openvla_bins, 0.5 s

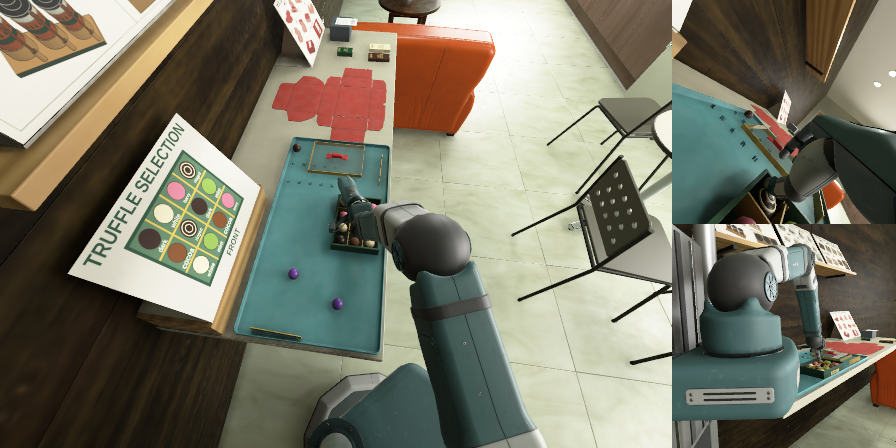R 20 -106 935, -12 -1 99, -18 -98 -3, 19, tips 15 23 124, 15 71 126, 6 44 74. Base. Head 55 58. Camera 797, 0 -53 -85

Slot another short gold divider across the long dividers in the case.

127 116 112 107 131 126 52 128 128 128 128 128 128 128 128 128 128 128 128 128 128
